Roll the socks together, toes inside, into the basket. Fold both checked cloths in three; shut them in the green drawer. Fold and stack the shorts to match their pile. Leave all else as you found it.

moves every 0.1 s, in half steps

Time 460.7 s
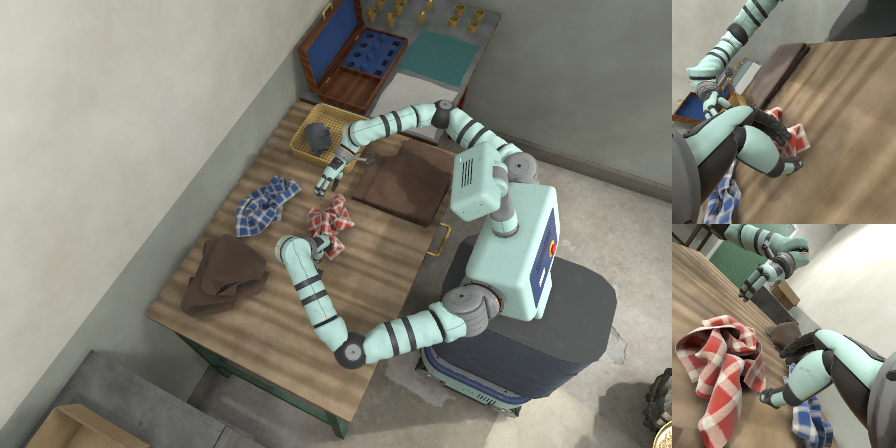C560 R479818461472590467440457433050t512508604i518571605m503570605e573791515 L476818405500600501444500417027t513480604i518441605m504441605e498798329

hold
hold
hold
hold
hold
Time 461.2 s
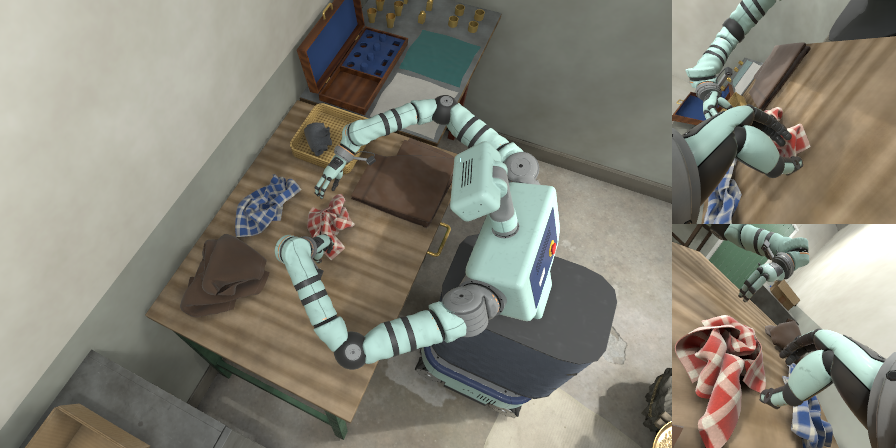C560 R479818461472590467440457433050t512508604i518571605m503570605e573787514 L476818405500600501444500417027t513480604i518441605m504441605e498798329

R500502498498500502500 L504498499
R493510497 L504502499
R489518496498500502500 L504506501500502500500
R489522494496500503500e485546489 L506510501500504500500
R489524494495502505500e488554490 L506514499498506500500
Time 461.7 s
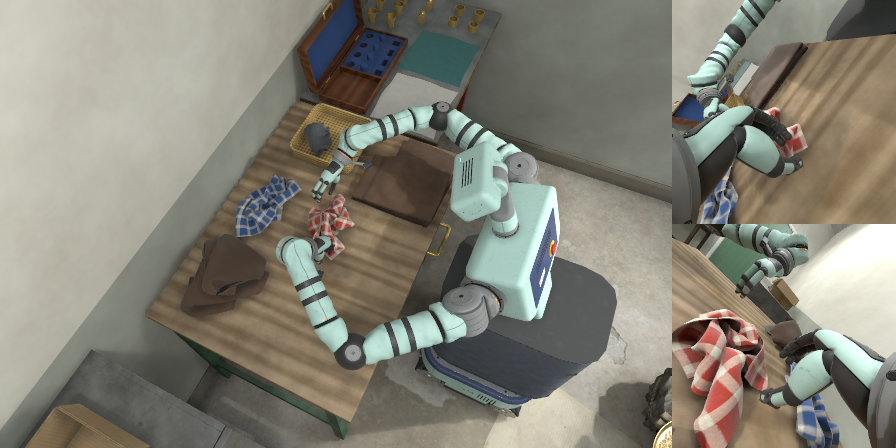C560 R475822460470589465441454434050t512508604i518571605m503570605e571793513 L477820405500600500442500418027t513480604i518441605m504441605e498799329

R491526494e487546488 L508516498498506500500
R494524491497500505500e489536488 L508522500
R496522489 L508526500500502500500
R498522488498500502500 L508532498
R499520488498500502500 L508532498
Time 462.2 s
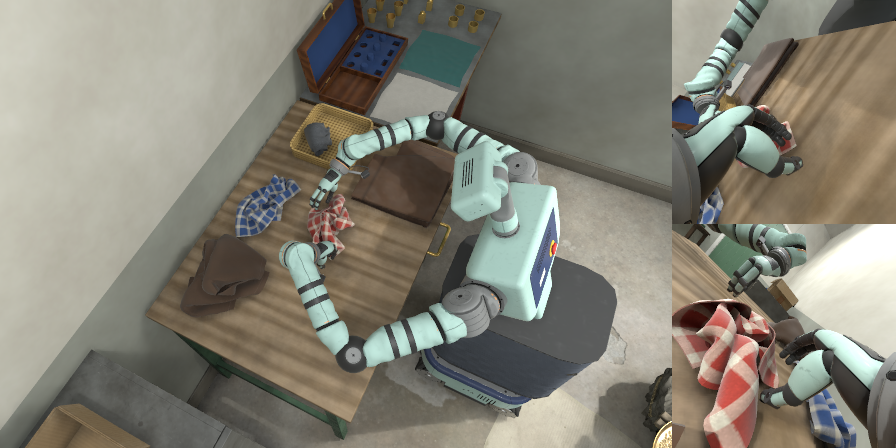C560 R473830457467587463442451435050t512508604i518571605m503570605e570801511 L478828405500600500440500420027t513480604i518441605m504441605e498803328

R497510484 L506520501
R494502479 L504506501
R493498477
R493496475 L502498500
R493496475
